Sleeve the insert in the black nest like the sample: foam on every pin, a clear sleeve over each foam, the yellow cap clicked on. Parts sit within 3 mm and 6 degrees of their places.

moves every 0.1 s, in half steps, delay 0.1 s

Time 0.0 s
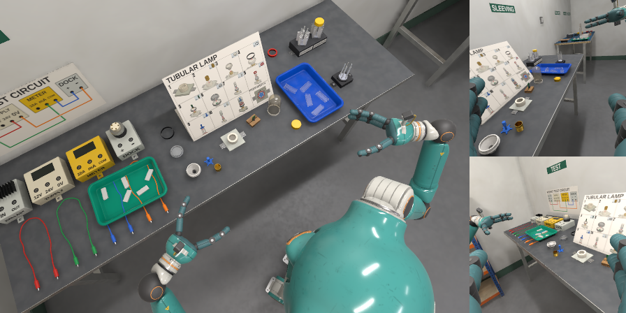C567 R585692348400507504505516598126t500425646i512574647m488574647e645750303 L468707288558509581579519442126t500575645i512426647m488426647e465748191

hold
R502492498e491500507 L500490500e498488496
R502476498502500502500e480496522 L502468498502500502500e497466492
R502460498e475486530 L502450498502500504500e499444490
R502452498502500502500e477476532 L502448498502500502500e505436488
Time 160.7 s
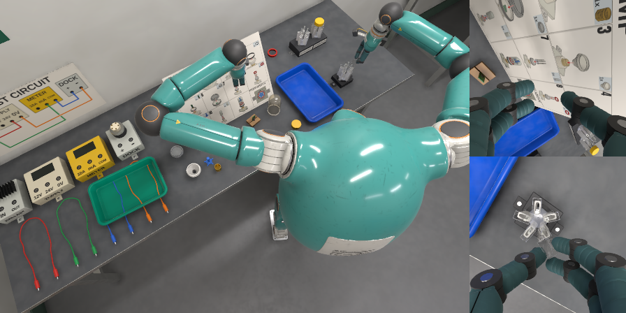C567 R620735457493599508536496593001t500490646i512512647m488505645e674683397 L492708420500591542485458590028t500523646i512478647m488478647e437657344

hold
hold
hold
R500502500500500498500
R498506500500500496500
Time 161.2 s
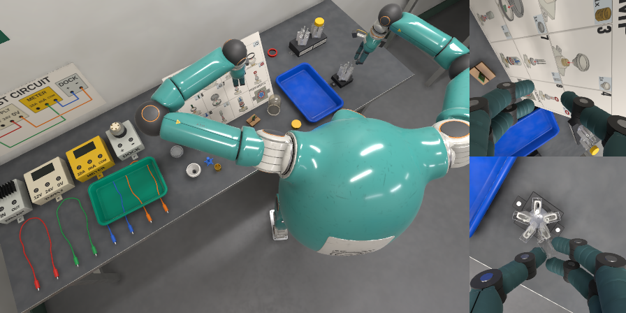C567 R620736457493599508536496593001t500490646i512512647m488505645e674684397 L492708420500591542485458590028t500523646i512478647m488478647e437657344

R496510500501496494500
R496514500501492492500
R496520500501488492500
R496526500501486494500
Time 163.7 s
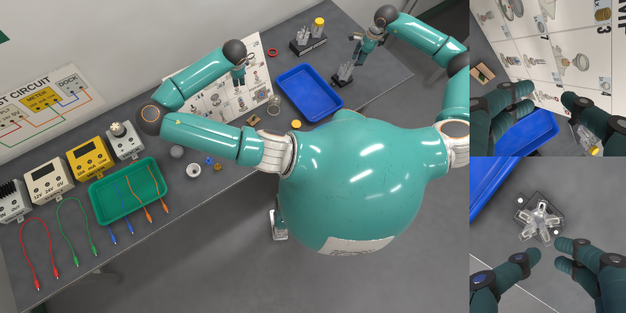C567 R619736457497600509523492597013t500484646i512515647m488514646e673683398 L492708420500591542485458590028t500523646i512478647m488478647e437657344

hold
hold
hold
R498502496500510500500
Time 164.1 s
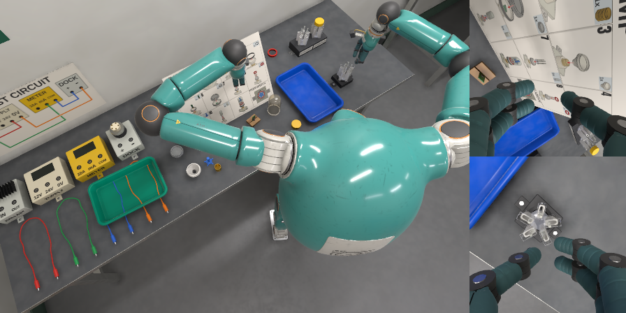C567 R618733457495599509523492597013t500484646i512515647m488514646e673682398 L492708420500591542485458590028t500523646i512478647m488478647e437657344

R497502494498522500500
R497502492496536500500
R495502489496548502500
R495502487496554502500
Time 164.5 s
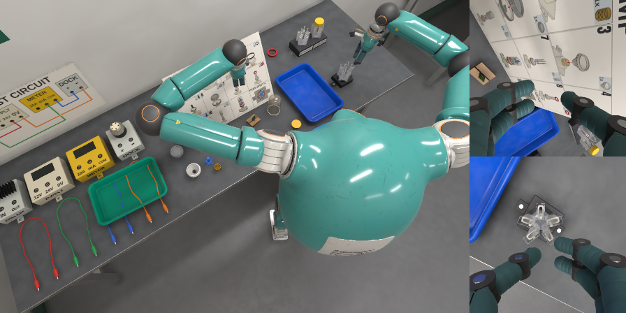C567 R618734456496600508543494590013t500484646i512515647m488514646e673682399 L492708420500591542485458590028t500523646i512478647m488478647e437657344

R495502487494554501500
R495502487496554500500
R495502487496554500500e496512504
R493502485496554500500
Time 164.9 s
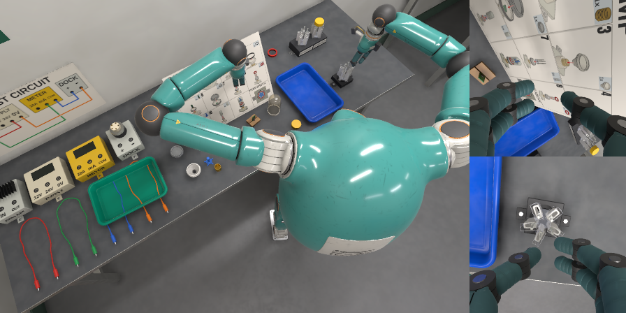C567 R617734453499600506576497565013t500484646i512515647m488514646e672683399 L492708420500591542485458590028t500523646i512478647m488478647e437657344

R493502487496554500500
R495500489498554500500
R497504488498554500500
R497508488498554498500
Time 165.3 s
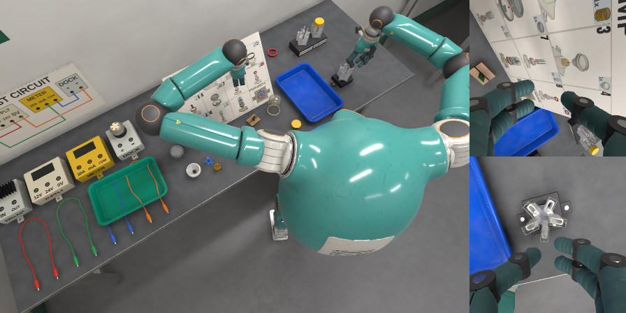C567 R615735450501600504596498529013t500484646i512515647m488514646e671685399 L492708420500591542485458590028t500523646i512478647m488478647e437657343

R495508491498550498500 L500500500
R495506493498540500500
R499504494498530500500
hold
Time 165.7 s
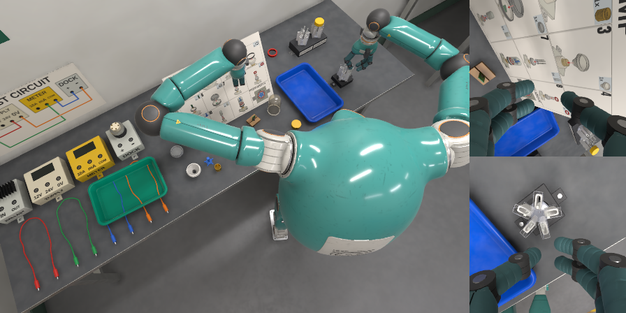C567 R615736448503600502600497495013t500484646i512515647m488514646e670687400 L492708420500591542485458590028t500523646i512478647m488478647e437657344

R500502500500504500500
hold
R500500500
R500500500
R500508500
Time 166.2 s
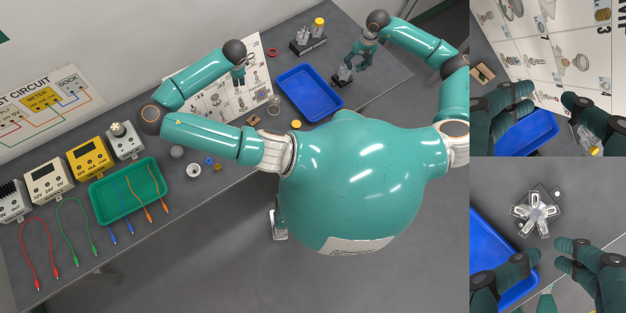C567 R615736448503600502600497491013t500484646i512515647m488514646e670687400 L492708420500591542485458590028t500523646i512478647m488478647e437657343

R498518500
R498526500
R500530502
R500530502
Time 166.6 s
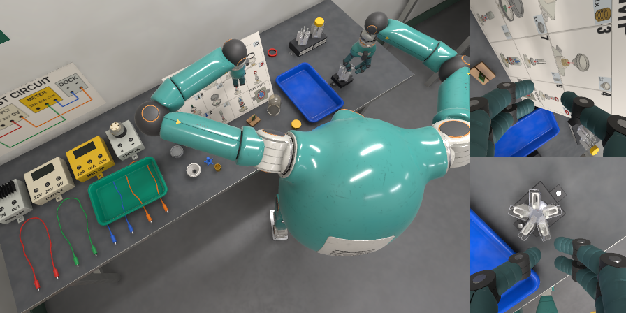C567 R614740448503600502600497491013t500484646i512515647m488514646e670689399 L492708420500591542485458590028t500523646i512478647m488478647e437657343

R500526500
R500520500
R500516500
R500510500
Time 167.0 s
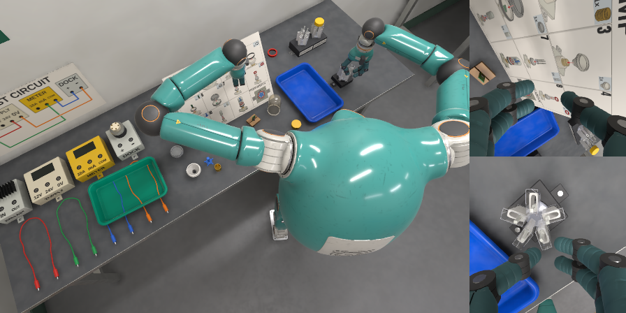C567 R614745448503600502600497491013t500484646i512515647m488514646e669691399 L492708420500591542485458590028t500523646i512478647m488478647e437657344

hold
hold
R502500500
R504500500
R506500503
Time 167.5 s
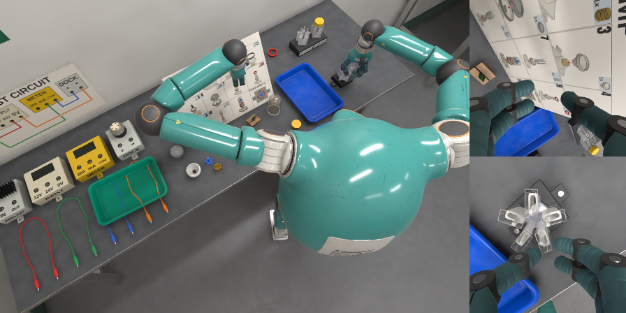C567 R615747448503600502600497491013t500484646i512515647m488514646e669692399 L492708420500591542485458590028t500523646i512478647m488478647e437657343

R506500503
hold
R502500500
hold
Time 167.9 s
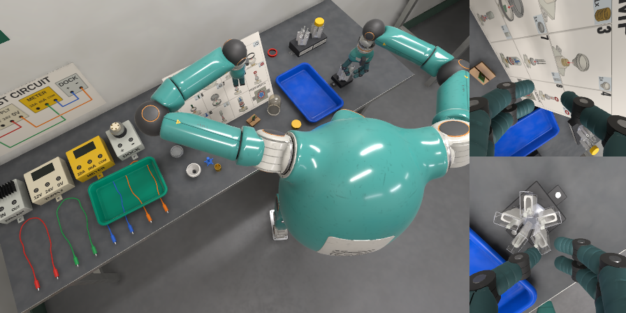C567 R616747449503600502600497491013t500484646i512515647m488514646e670692398 L492708420500591542485458590028t500523646i512478647m488478647e437657343

hold
hold
R498500498
hold
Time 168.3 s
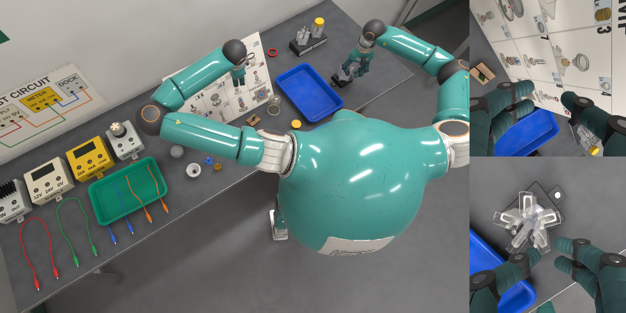C567 R616747449503600502600497491013t500484646i512515647m488514646e670692398 L492708420500591542485458590028t500523646i512478647m488478647e437657343

R498500500
hold
hold
R500486500
R500472500
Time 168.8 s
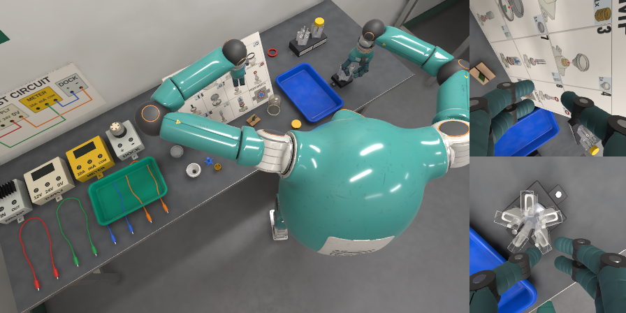C567 R615747448503600502600497491013t500484646i512515647m488514646e670692398 L492708420500591542485458590028t500523646i512478647m488478647e437657344

R502456504504500498500
R501450506508500499500
R501454508510500499500
R501470506508500499500
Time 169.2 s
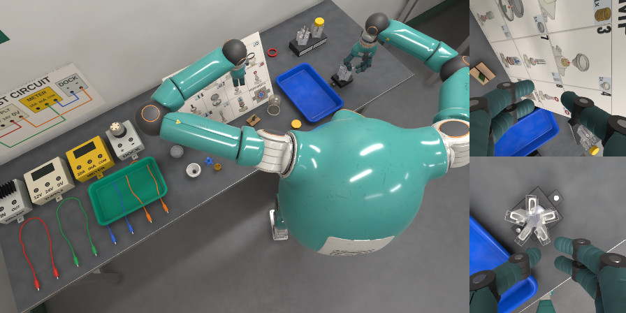C567 R616738449504600505600497491013t500484646i512515647m488514646e671687399 L492708420500591542485458590028t500523646i512478647m488478647e437657343

R500484504506500499500
R500494502
hold
hold
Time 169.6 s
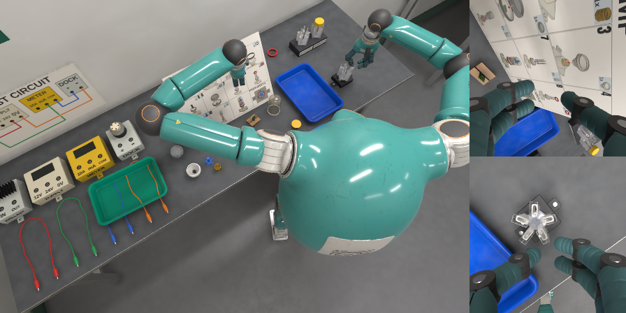C567 R616734450505599510600496491013t500484646i512515647m488514646e671685399 L492708420500591542485458590028t500523646i512478647m488478647e437657344

R500512496496500502500
R499524494492500501500
R497534494490500501500
R497536494490500501500
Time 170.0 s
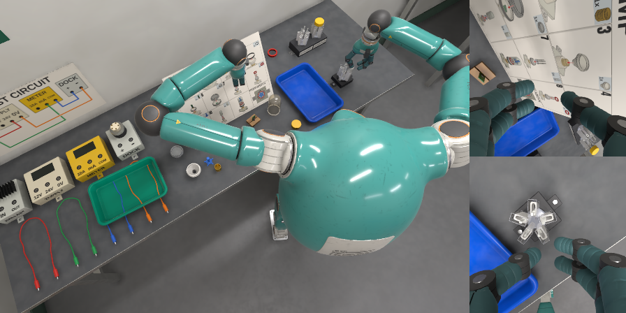C567 R616736450504600507600496491013t500484646i512515647m488514646e671687399 L492708420500591542485458590028t500523646i512478647m488478647e437657344

R498536496
R500530498498500500500
R500526500
R498520500
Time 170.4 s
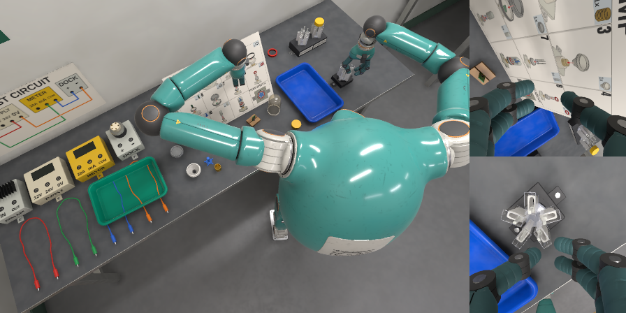C567 R615744448504600502600496491013t500484646i512515647m488514646e670690399 L492708420500591542485458590028t500523646i512478647m488478647e437657344

R500512500
hold
R500500500
hold
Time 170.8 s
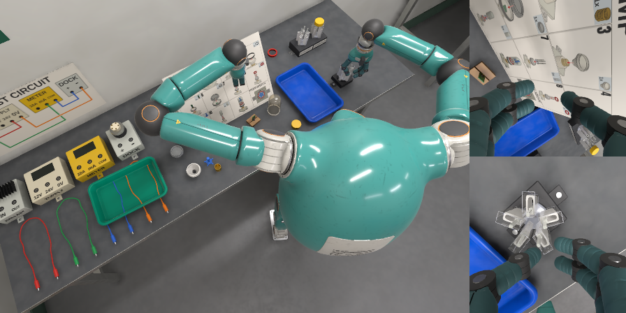C567 R615747449504600502600496491013t500484646i512515647m488514646e670691399 L492708420500591542485458590028t500523646i512478647m488478647e437657343

hold
R502500500
R504500500
R506500501
hold
R502500500
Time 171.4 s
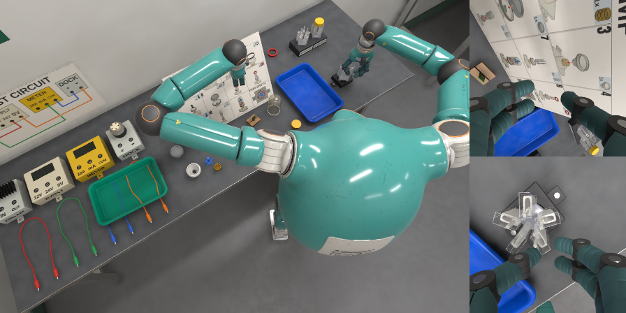C567 R616747449504600502600496491013t500484646i512515647m488514646e670691399 L492708420500591542485458590028t500523646i512478647m488478647e437657343

hold
R498500500
hold
R498500498
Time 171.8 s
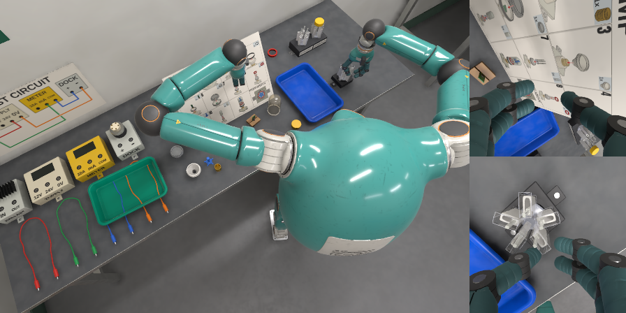C567 R616747449504600502600496491013t500484646i512515647m488514646e670691399 L492708420500591542485458590028t500523646i512478647m488478647e437657343

hold
R500500500
hold
R500498500
R500488500
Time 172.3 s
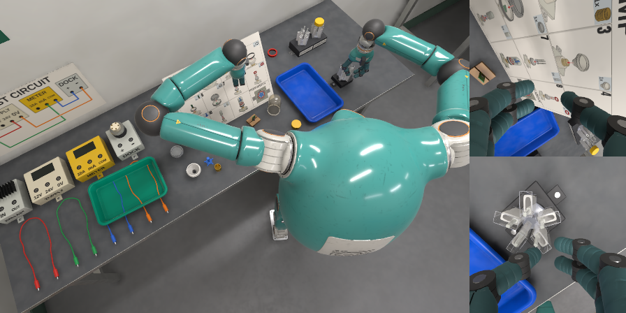C567 R616747448504600502600496491013t500484646i512515647m488514646e670691399 L492708420500591542485458590028t500523646i512478647m488478647e437657344

R500474500
R502458504504500500500
R501448506508500499500
R501454508510500499500e504484500
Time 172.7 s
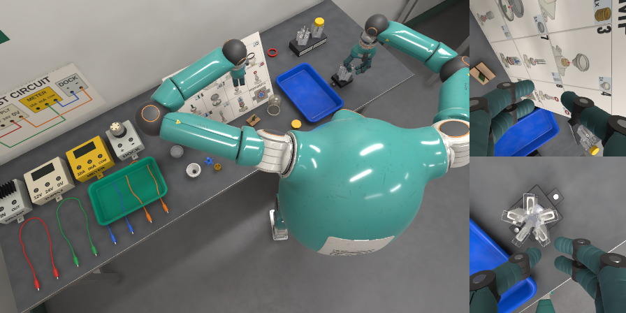C567 R616740449504600504600496491013t500484646i512515647m488514646e671689399 L492708420500591542485458590028t500523646i512478647m488478647e437657344

R499468506508500499500
R500484504506500499500
hold
hold
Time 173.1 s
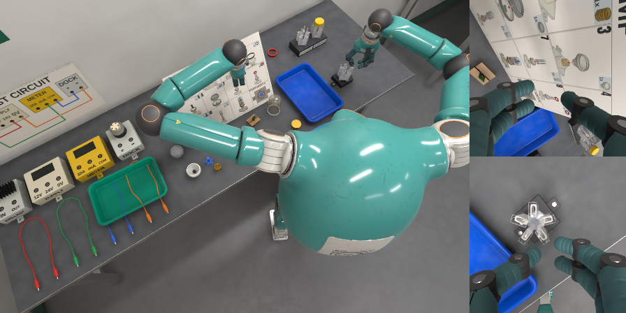C567 R616734450505599510600496491013t500484646i512515647m488514646e671686399 L492708420500591542485458590028t500523646i512478647m488478647e437657344

hold
R491498489500504502500
R481496474498510502500t500496500i500504500m500504500
R461494448498520502500t500488500i500512500m500512500
R445492426498530504500t500481500i500519500m500519500e489492507
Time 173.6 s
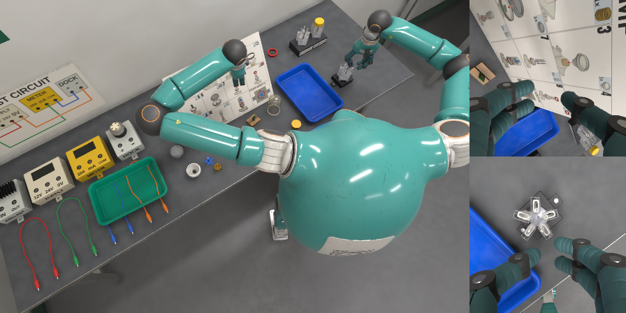C567 R614733448504599509599497487014t500484646i512515647m488515646e671686399 L492708420500591542485458590028t500523646i512478647m488478647e437657344

R434494413498536504500e485480511
R429496406498540504500e474478516
R423496402495542506500e462492518
R425498404495542506500e454486519
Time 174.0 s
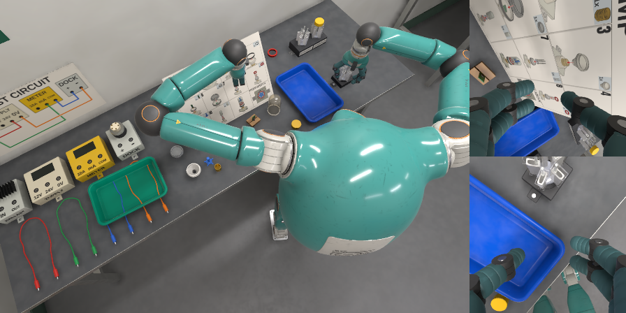C567 R600732430504600507593499462050t500466646i512533647m488532647e667683401 L492708420500591542485458590028t500523646i512478647m488478647e437657343

R422506412496542504500e442492520
R419514422496542504500e430510519
R412532435496542504500
R407546448496542504500
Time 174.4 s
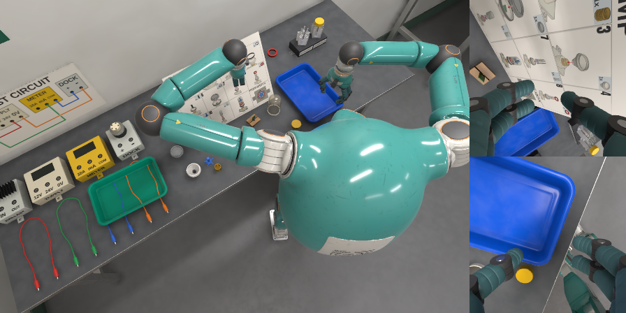C567 R582733410502600504576501435052t500465646i512534647m488534647e655683406 L492708420500591542485458590028t500523646i512478647m488478647e437657344

R404554456496542504500
R407558461496540504500
R423556468498532504500
R444552476500524502500
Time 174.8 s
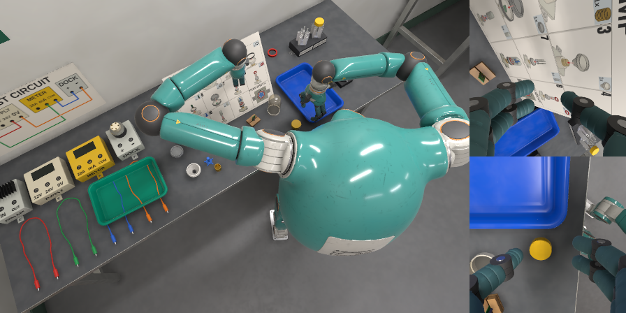C567 R561745400501600500553500415052t500465646i512534647m488534647e634692407 L492708420500591542485458590028t500523646i512478647m488478647e437657344

R469540487500514502500
R486526495
R496514500
hold
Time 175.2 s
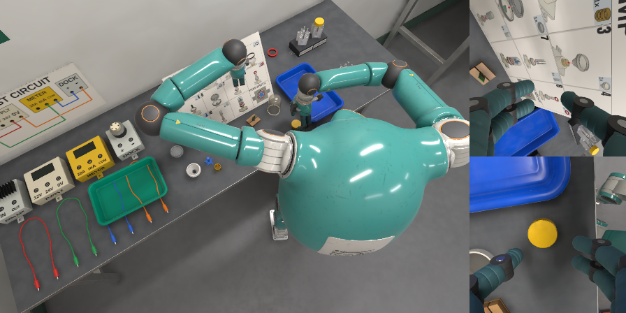C567 R552754397500600500542500409052t500465646i512534647m488534647e627698405 L492708420500591542485458590028t500523646i512478647m488478647e437657344

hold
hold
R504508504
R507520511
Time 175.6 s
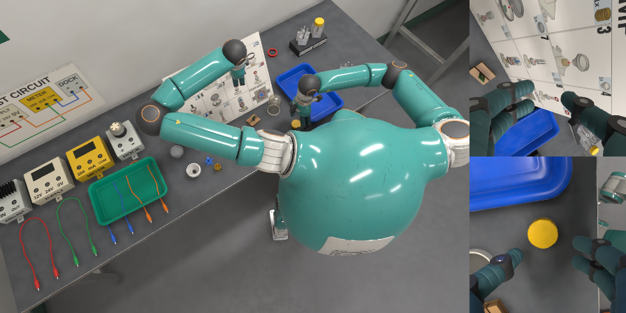C567 R552755397500600500543500409052t500465646i512534647m488534647e627698405 L492708420500591542485458590028t500523646i512478647m488478647e437657344

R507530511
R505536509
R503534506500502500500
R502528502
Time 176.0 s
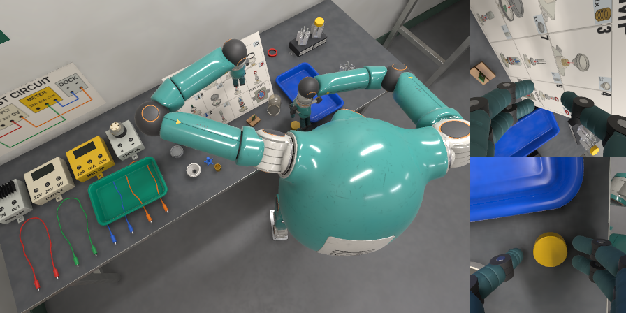C567 R554761399500600500542500409052t500465646i512534647m488534647e628701404 L492708420500591542485458590028t500523646i512478647m488478647e437657344

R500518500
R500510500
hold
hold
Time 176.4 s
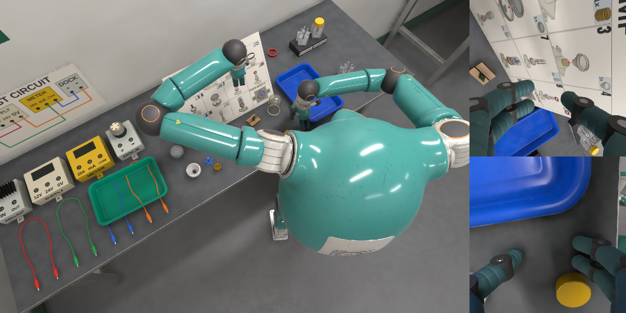C567 R554765399500600500542500409052t500465646i512534647m488534647e628703403 L492708420500591542485458590028t500523646i512478647m488478647e437657344

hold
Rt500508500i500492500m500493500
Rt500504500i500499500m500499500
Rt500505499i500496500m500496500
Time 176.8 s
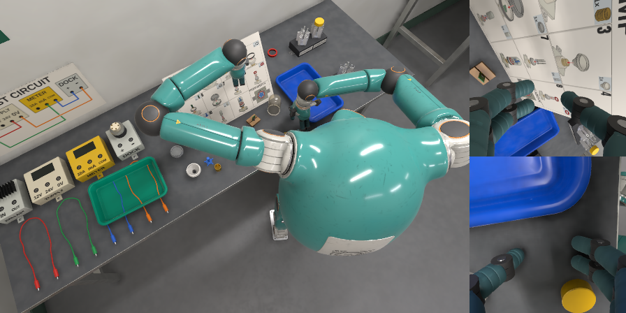C567 R554765399500600500542500409046t500468646i512531647m488531647e628703403 L492708420500591542485458590028t500523646i512478647m488478647e437657344

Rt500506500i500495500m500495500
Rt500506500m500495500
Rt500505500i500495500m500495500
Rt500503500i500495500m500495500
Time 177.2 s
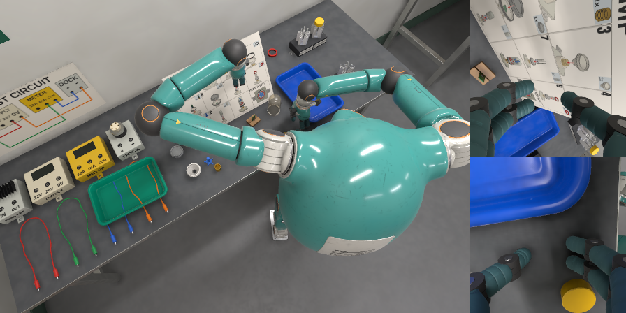C567 R554765399500600500542500409035t500474646i512527647m488527647e628703403 L492708420500591542485458590028t500523646i512478647m488478647e437657344

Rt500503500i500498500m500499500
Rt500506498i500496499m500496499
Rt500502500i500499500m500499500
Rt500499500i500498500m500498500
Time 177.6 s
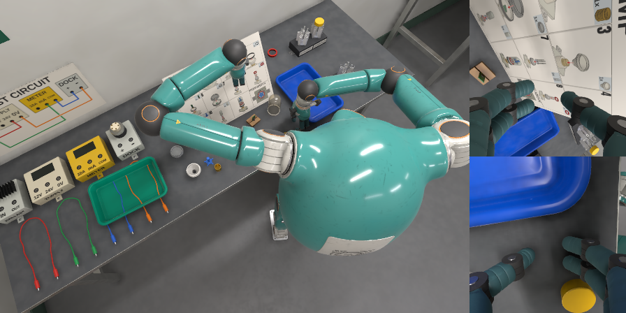C567 R554765399500600500542500409027t500479645i512523646m488523646e628703403 L492708420500591542485458590028t500523646i512478647m488478647e437657344

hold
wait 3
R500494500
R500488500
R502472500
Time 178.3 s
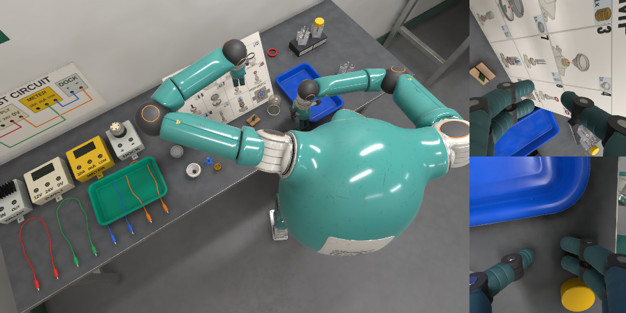C567 R554764399500600500542500409028t500477645i512522647m488522646e628703403 L492708420500591542485458590028t500523646i512478647m488478647e437657344

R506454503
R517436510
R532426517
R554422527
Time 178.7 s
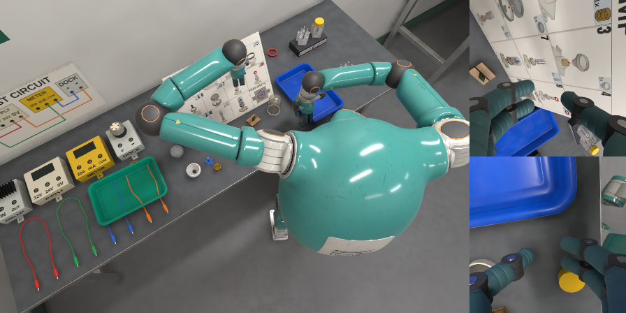C567 R557753400500600500542500409028t500477645i512522647m488522646e630698405 L492708420500591542485458590028t500523646i512478647m488478647e437657344

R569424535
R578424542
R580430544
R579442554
